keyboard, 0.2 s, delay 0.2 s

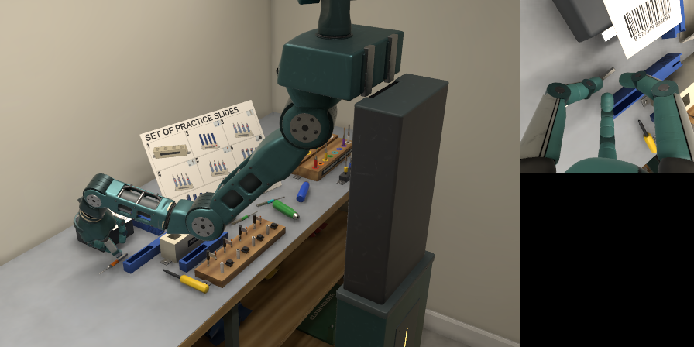R -402 873 1265, 23 90 38, 97 -22 -6, 22, tips 0 -16 153, 23 13 153, -14 8 152. Base. Camera 922, -1 46 89, 100 2 0

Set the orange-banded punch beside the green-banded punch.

> f5 x1
